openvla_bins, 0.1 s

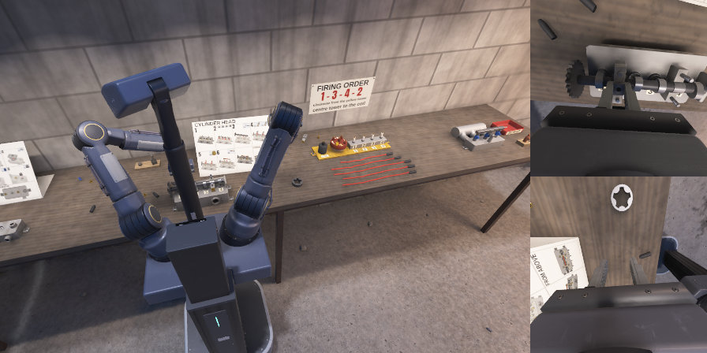R 56 -81 1359, 2 74 68, 24 65 -72, 40. L -382 28 1318, 2 73 68, 97 -17 16, 19. Base. Camera 1037, -2 -73 -68

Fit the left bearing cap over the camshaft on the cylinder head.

128 128 128 128 128 128 92 127 128 127 128 127 127 0 128 128 128
